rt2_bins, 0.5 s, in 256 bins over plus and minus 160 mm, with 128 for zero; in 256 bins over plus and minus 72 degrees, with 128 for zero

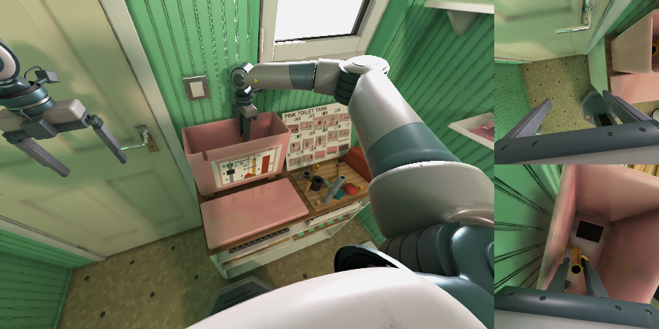R 692 -218 995, 0 -1 -100, -99 -12 0, 34. L 554 263 1135, 0 0 -100, 0 -100 0, 128. Base. Head -20 48. Camera 131 -26 1470, 63 -23 -75, -34 -94 0

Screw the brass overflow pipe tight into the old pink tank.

0 128 128 128 128 128 232 187 128 128 128 128 128 128 0 128 128 128 128 128
